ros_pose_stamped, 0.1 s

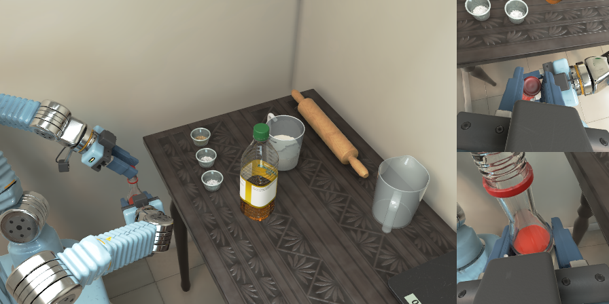R 343 52 765, 0 90 -43, 100 -1 0, 50. L 344 37 900, 66 -24 -71, -34 -94 0, 26. Camera 177 -899 1792, 31 67 -67, 91 -42 0
right_pose: {position: {x: 0.3427, y: 0.0519, z: 0.7652}, orientation: {x: -0.599, y: -0.595, z: -0.378, w: 0.378}}
right_gripper: {position: 0.0497}
left_pose: {position: {x: 0.3443, y: 0.0366, z: 0.9004}, orientation: {x: 0.910, y: -0.162, z: 0.377, w: 0.067}}
left_gripper: {position: 0.0264}

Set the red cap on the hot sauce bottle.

right_pose: {position: {x: 0.3427, y: 0.0517, z: 0.7654}, orientation: {x: -0.600, y: -0.595, z: -0.378, w: 0.378}}
right_gripper: {position: 0.0400}
left_pose: {position: {x: 0.3439, y: 0.0361, z: 0.8979}, orientation: {x: 0.909, y: -0.162, z: 0.377, w: 0.067}}
left_gripper: {position: 0.0004}
